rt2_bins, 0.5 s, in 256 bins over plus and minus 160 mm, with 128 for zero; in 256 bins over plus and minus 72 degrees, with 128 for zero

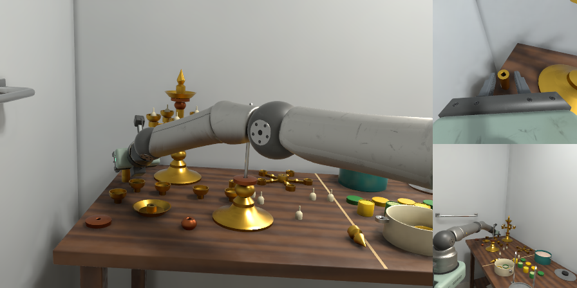R 957 -10 42, 84 -21 -50, -25 -97 0, 41. Base. Camera -4 566 376, 71 -67 -23, -68 -73 5

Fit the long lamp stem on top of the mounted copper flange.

0 128 128 128 128 128 128 253 128 128 128
